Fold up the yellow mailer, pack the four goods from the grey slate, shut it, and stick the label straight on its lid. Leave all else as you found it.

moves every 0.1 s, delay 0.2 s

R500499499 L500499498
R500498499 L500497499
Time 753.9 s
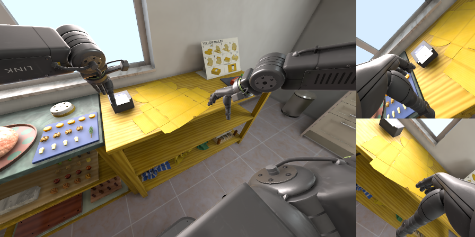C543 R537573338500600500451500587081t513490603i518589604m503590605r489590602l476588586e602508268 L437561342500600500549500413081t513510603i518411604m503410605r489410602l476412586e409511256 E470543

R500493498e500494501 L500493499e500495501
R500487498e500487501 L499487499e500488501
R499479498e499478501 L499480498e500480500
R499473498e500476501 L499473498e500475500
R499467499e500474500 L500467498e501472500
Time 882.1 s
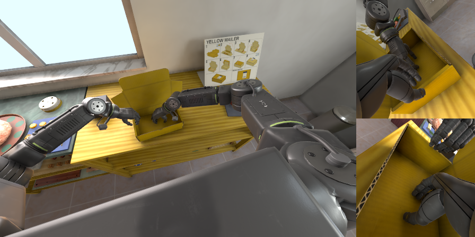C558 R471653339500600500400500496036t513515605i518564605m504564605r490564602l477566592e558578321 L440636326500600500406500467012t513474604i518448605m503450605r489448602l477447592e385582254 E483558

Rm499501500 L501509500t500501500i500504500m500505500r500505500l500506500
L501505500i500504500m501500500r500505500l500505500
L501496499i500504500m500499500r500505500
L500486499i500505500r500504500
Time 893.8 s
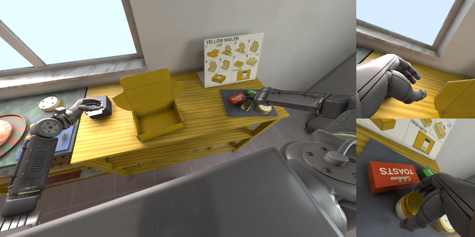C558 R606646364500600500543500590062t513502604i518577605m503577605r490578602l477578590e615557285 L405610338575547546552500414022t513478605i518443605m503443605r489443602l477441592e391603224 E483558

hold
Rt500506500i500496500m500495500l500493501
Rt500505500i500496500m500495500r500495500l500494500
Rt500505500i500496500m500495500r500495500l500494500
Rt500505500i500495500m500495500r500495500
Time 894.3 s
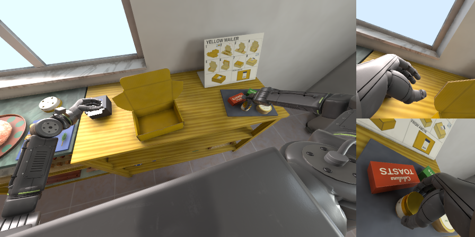C558 R606646364500600500543500590052t513508604i518573605m503572605r490573602l477570592e615557285 L405610338575547546552500414022t513478605i518443605m503443605r489443602l477441592e391603224 E483558

Rt500504500i500495500m500495500r500495500l500495500
Rt500499500i500495500m500499500r500495500l500495500
Ri500495500r500495500l500495500
Rt500502500i500499500m500499500r500496500l499501500
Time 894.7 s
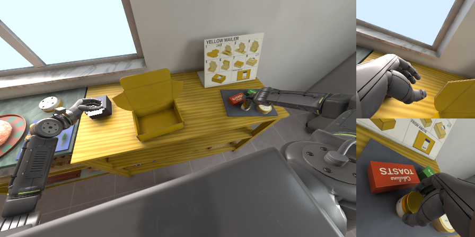C558 R606646364500600500543500590043t513511604i518567605m503567605r490567602l477563592e615557285 L405610338575547546552500414022t513478605i518443605m503443605r489443602l477441592e391603224 E483558

Rt500509500i500498500m500498500
Rt501514498i500497499m500497499
Rt501514498i500495499l500501500
Ri500493499m500495499r500498500l500499500
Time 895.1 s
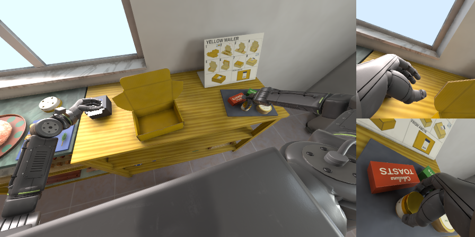C558 R606646364500600500543500590042t513512605i518567606m503567605r490562602l477563592e615557285 L405610338575547546552500414022t513478605i518443605m503443605r489443602l477441592e391603224 E483558

Ri500492499m500494499
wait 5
R500493499
R500482499
R497466498500499500500
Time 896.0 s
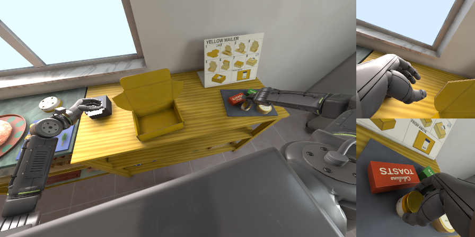C558 R606646364500600500543500590041t514513604i518566605m503567605r490561602l477562592e615556285 L405610338575547546552500414022t513478605i518443605m503443605r489443602l477441592e391603224 E483558

R493452497500497499500
R484452495500492500500
R473464492500485500500
R463480489500480500500t499512498
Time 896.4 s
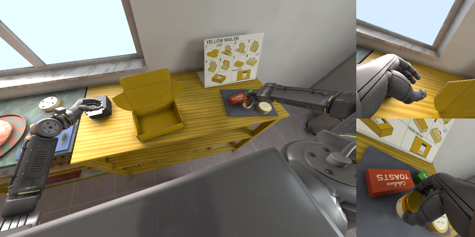C558 R605637364500600500542500591041t514513604i518566605m503567605r490561602l477562592e617554281 L405610337575547546552500414022t513478605i518443605m503443605r489443602l477441592e391603223 E483558

R457490488500477500500
R455495487500476500500
R455497487500476500500
R455498486500475500500
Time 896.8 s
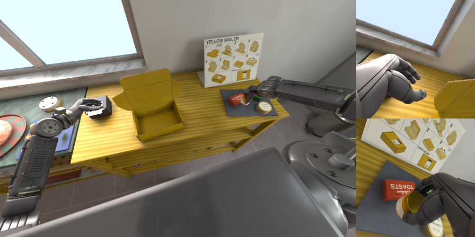C558 R593628361500600500520500598041t513513604i518566605m503567605r490561602l477562592e619551276 L405610338575547546552500414022t513478605i518443605m503443605r489443602l477441592e391603224 E483558

R456498486500476501500
R455498487500476501500
R455498487500476501500
R463498489500480500500
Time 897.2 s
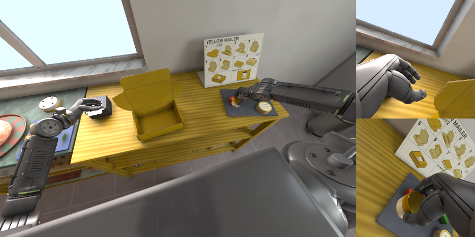C558 R580627357501600500495500600041t513513604i518566605m503567605r490561602l477562592e619551277 L405610338575547546552500414022t513478605i518443605m503443605r489443602l477441592e391603224 E483558

R477498493500487500500
hold
R498499498
hold
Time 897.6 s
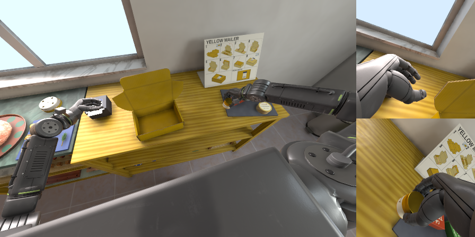C558 R567627354501600500472500596041t513513604i518566605m503567605r490561602l477562592e618552279 L405610338575547546552500414022t513478605i518443605m503443605r489443602l477441592e391603224 E483558

hold
hold
R485499495500493500500
R471498491500485500500
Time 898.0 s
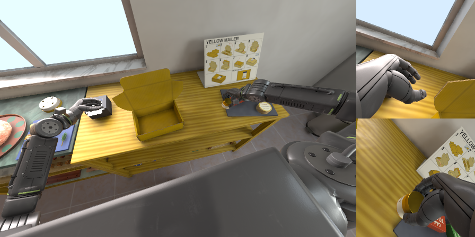C558 R567627354500600500471500596041t513513604i518566605m503567605r490561602l477562592e618552279 L405610338575547546552500414022t513478605i518443605m503443605r489443602l477441592e391603224 E483558

R459498488500478500500t501512498i499493499m501494499
R456497487500476500500
R455497487500476500500
R455497487500476500500e490505520
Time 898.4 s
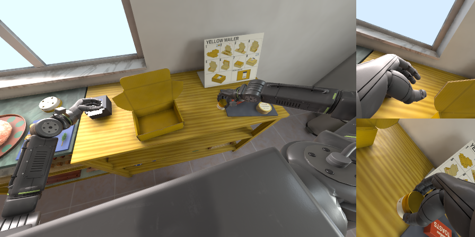C558 R556627351500600500452500588041t513513604i518566605m503567605r490561602l477562592e616553282 L405610338575547546552500414022t513478605i518443605m503443605r489443602l477441592e391603224 E483558

R456498487500476500500e488504522
R456497487500475500500
R456498487500475500500
R455497487500476501500
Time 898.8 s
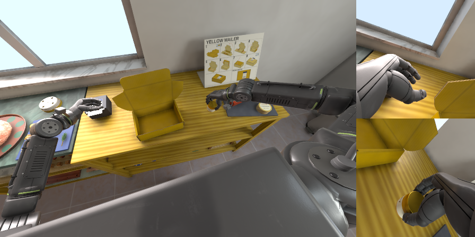C558 R543626348501600500432500573041t513513604i517566605m503567605r490560602l477562592e614555287 L405610338575547546552500414022t513478605i518443605m503443605r489443602l477441592e391603224 E483558

R456498487500476501500
R456498487500476501500
R456498487500476500500
R456498487500476500500
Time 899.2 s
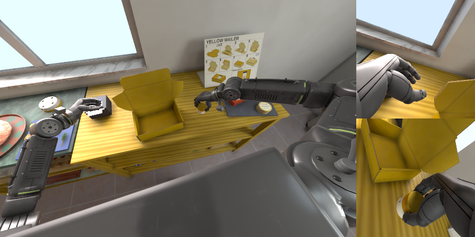C558 R528626344500600500414500551041t513513604i517566605m503567605r490560602l477562592e609556295 L405610338575547546552500415022t513478605i518443605m503443605r489443602l477441592e391603224 E483558

R455498487500476500500
R456499487500476500500e468504529
R456499487500476500500
R456499487500476500500
